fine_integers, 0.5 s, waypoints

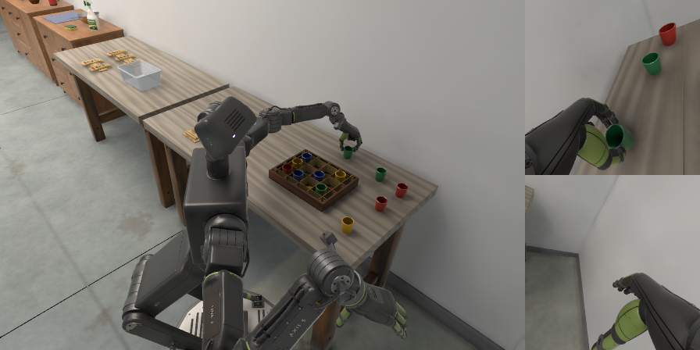R 349 -430 292, 0 0 -100, 100 0 0, 96, tips 15 -12 123, 21 106 124, 4 106 125, -13 107 122, -28 104 102. L 581 570 53, 0 0 -100, -100 9 0, 39, tips 15 -17 124, 24 -71 125, 6 -71 125, -10 -40 63, -21 -39 57. Base. Camera 111 -837 1012, 3 79 -62, 100 -5 0
34949,-43021,29188,-22201,-22207,3,9600,1495,-1203,12307,2111,10564,12424,395,10632,12533,-1254,10668,12163,-2815,10435,10223,58064,57010,5310,-21220,23131,-45,3889,1523,-1709,12432,2384,-7072,12539,634,-7125,12518,-974,-3995,6316,-2132,-3898,5690,0,0,0

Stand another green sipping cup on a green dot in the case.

34970,-43033,29178,-22200,-22205,-4,9600,1492,-1200,12307,2112,10562,12425,393,10631,12533,-1256,10666,12164,-2816,10434,10224,58051,57085,5959,-21225,23124,-45,2302,1522,-2198,12413,2379,-6727,12451,633,-6744,12425,-969,-4127,5983,-2132,-3998,5490,-12,13,0
